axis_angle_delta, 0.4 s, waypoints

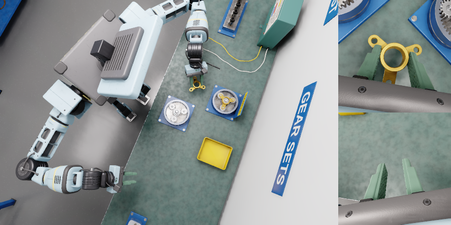R 512 -336 1040, 57 41 -71, 55 -83 -4, 26. L 454 246 936, 45 -38 -81, -63 -78 1, 43. Base. Camera 573 -127 2103, -12 13 -98, 78 63 -1

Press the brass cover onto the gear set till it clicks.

right position: 0.0 0.0 0.0
left position: 2.3 -8.7 2.8; rotation: 0.02 0.02 1.00 11.5; gripper: 3.4
base: 0.0 0.0 0.0
